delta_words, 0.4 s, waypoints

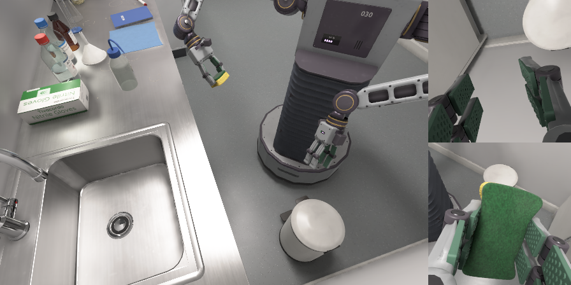R -28 629 777, 53 66 -52, -78 14 -61, 47. L 333 751 428, -25 85 -46, 89 38 23, 55. Camera 1529, -5 82 57, 100 6 0

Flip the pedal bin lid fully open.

R right 65 down 60 near 46 tipnear 10 ccw 1 tipright 11 close 3 L left 1 down 77 away 3 tipnear 3 ccw 15 tipleft 7
